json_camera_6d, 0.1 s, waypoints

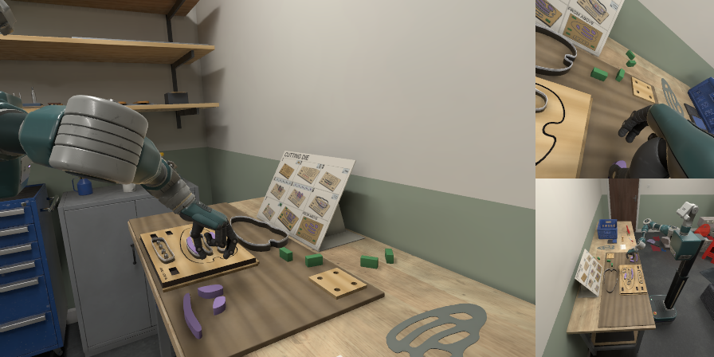R -128 179 793, 6 98 19, 99 -8 7, 39, tips 15 20 124, 23 74 125, 6 74 125, -10 40 66, -21 39 59. Base. Camera 416, -5 -98 -19
{"arm": {"position": [-0.128, 0.179, 0.793], "rotation": [-0.081, -0.181, 0.980, 0.995, -0.076, 0.068], "gripper": 0.039, "thumb": [0.015, 0.020, 0.124], "index": [0.023, 0.074, 0.125], "middle": [0.006, 0.074, 0.125], "ring": [-0.010, 0.040, 0.066], "little": [-0.021, 0.039, 0.059]}, "base": [0.000, 0.000, 0.000]}

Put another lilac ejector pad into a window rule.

{"arm": {"position": [-0.121, 0.186, 0.759], "rotation": [-0.097, -0.178, 0.979, 0.993, -0.080, 0.084], "gripper": 0.039, "thumb": [0.015, 0.020, 0.124], "index": [0.023, 0.074, 0.125], "middle": [0.006, 0.074, 0.125], "ring": [-0.010, 0.040, 0.065], "little": [-0.021, 0.039, 0.058]}, "base": [0.000, 0.000, 0.000]}
